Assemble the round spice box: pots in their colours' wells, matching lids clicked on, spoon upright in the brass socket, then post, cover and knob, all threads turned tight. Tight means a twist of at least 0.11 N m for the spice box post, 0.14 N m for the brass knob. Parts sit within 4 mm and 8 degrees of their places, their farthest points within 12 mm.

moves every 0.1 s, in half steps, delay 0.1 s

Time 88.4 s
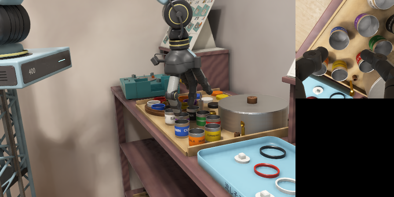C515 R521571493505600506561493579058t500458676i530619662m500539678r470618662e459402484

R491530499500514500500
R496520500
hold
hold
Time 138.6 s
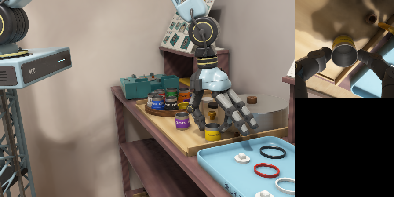C515 R541583478506600495576493436041t500466675i530613667m500530677r470613666e477417501

R493446538r500492505
R489446566i500494504m500483495r500492505
R486452586500502500500i500494503r500492505
R486462597500504500500
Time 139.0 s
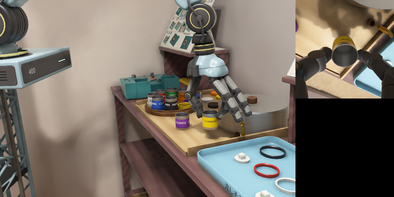C515 R539574485506600496576493436041t500466675i530605672m500531678r470604672e471410506

R485468602500504500500
R484474604i500497501r500499500
R484478604499502502500i500496502
R484482604500504500500
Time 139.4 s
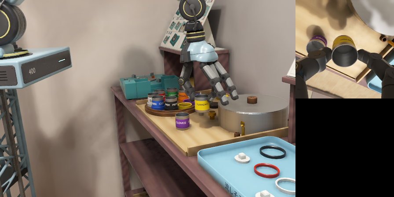C515 R537567503506600495575492434041t500466675i530600674m500531678r470598675e464404520

R486484605500504500500i500497501r500498500
R484486604502504501500
R484490604r500497501
R483494605502502501500
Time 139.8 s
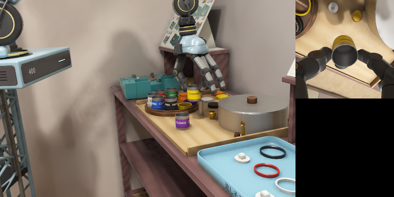C515 R533563527506600495573492432041t500466675i530595676m500531678r470596675e459402533

R484498604500502500500
R484504596500504500500
R486510581
R491516556
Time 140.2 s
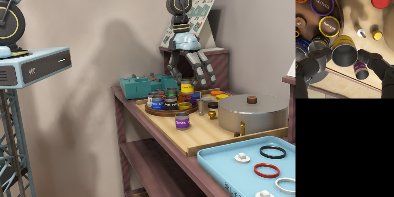C515 R530563546506600495572493431041t500466675i530595676m500531678r470595676e454403544

R495516530
R500512512
R500504504
hold
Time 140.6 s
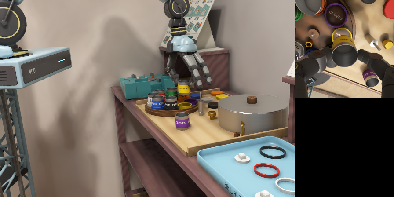C515 R528566556505600495571493430041t500466675i530595676m500531678r470595676e455405549

hold
R499514497
R498528496
R498544499498502499500
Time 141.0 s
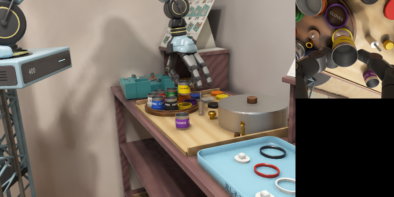C515 R528567557506600495571493430041t500466675i530595676m500531678r470595676e455406549

R500546500
R499544502
R500536500
R498524499
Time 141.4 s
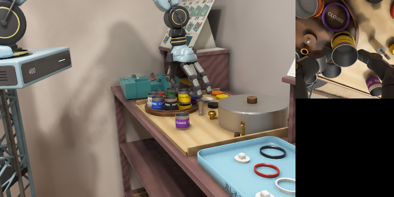C515 R528576557506600494570492429041t500466675i530595676m500531678r470595676e460411552

R498514499
hold
hold
hold
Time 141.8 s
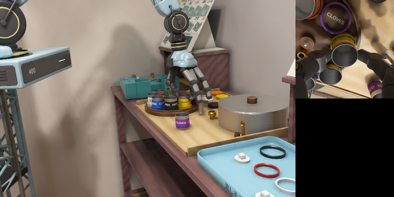C515 R528580556506600495570492429041t500466675i530595676m500531678r470595676e462413553

R500502500t500506499m500491498
R500504500t500499500m500499500
Rm500501500
Rt500499500
Rt500499500m500501500
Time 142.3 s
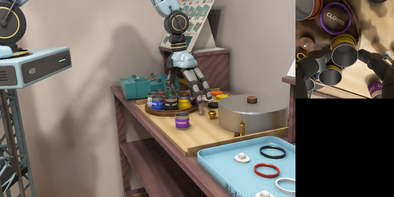C515 R528580556506600495570492429044t500465676i530595676m500532678r470595676e462413553

Rt500499500
Rt500495500i500502499m500505500r500502499
Rt500494500i500515492m500506500r500515492
R501498498t500496500i500517491m500505500r500517491
R501488498i500517490m500502500r500517490
R499474494i500515489r500515490
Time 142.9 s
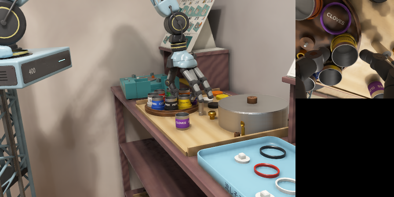C515 R528580556506600495570492429054t500460676i530606671m500538678r470605671e462413553

R496454481i500513490r500513490
R494440461t500498500i500510492m500502500r500510492
R491444433t500497500r500506495
R486458410i500503498
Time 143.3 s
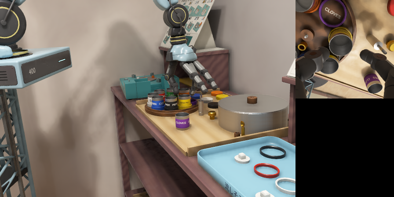C515 R527572553506600495570492429055t500460676i530622659m500538678r470621660e458408549

R482480397
R483496392502500501500m500501500
R485512393
R484522398
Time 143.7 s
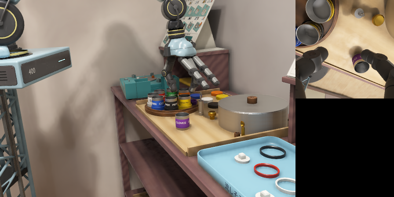C515 R524567533506600495570492429059t500458676i530625657m500540678r470625657e456401536

R485534408
R486540420
R493536448
R495528473
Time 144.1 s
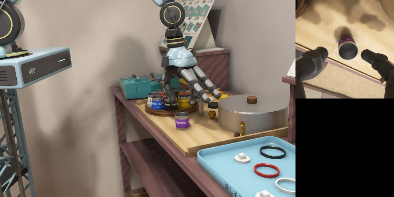C515 R522572516506600496571493429059t500458676i530625657m500540678r470625657e461403524

R497516493
R499506497
hold
hold
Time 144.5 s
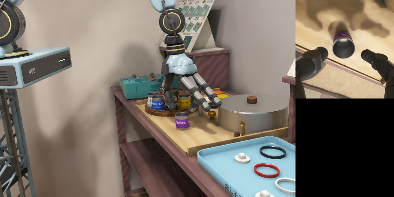C515 R521577510506600495570493429059t500458676i530625657m500540678r470625657e464405522

R500514500
R500528500499500502500
R500534500
R499528502t500501500m500498500
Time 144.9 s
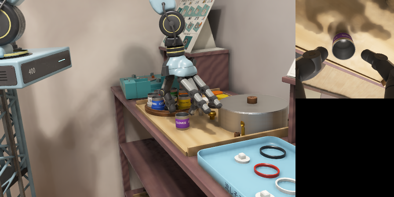C515 R521580510505600495570493429059t500458676i530625657m500540678r470625657e466407522

R498518499t500505500m500495500
R500512500t500508500m500491500
Rt500511500m500489500
Rt500501500m500498500
